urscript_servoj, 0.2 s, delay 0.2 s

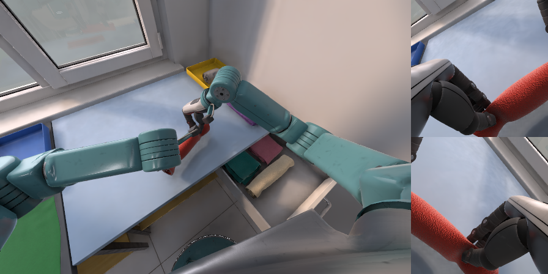R joints 56 29 -41 109 47 -85 16, 541 -108 777, -11 1 -99, 80 59 -8, 8, tips 17 26 126, 24 49 125, 5 49 126. L joints 82 13 -87 118 39 -115 131, 455 17 776, 2 -18 -98, -82 -56 9, 6, tips 15 -27 125, 20 -48 125, 5 -48 126. Torso joints 165. Base. Head -20 54. Camera 202 -25 1205, 55 -20 -81, -34 -94 0
servoj([0.9789, 0.5021, -0.7106, 1.8985, 0.8197, -1.4850, 0.2745]) # right
rq_move(234) # right
set_thumb([0.017, 0.026, 0.126]) # right
set_index([0.024, 0.049, 0.125]) # right
set_middle([0.005, 0.049, 0.126]) # right
servoj([1.4374, 0.2264, -1.5141, 2.0578, 0.6808, -2.0094, 2.2931]) # left
rq_move(239) # left
set_thumb([0.015, -0.027, 0.125]) # left
set_index([0.020, -0.048, 0.125]) # left
set_middle([0.005, -0.048, 0.126]) # left
set_torso([0.165])
set_base([0.000, 0.000, 0.0000])
set_head([-0.3506, 0.9508])

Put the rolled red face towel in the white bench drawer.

rq_move(255) # right
set_thumb([0.016, 0.047, 0.120]) # right
set_index([0.020, 0.038, 0.121]) # right
set_middle([0.005, 0.042, 0.123]) # right
servoj([1.4372, 0.2268, -1.5143, 2.0592, 0.6799, -2.0095, 2.2942]) # left
rq_move(255) # left
set_thumb([0.017, -0.044, 0.120]) # left
set_index([0.019, -0.039, 0.121]) # left
set_middle([0.004, -0.043, 0.123]) # left
set_base([0.000, 0.000, -0.2352])
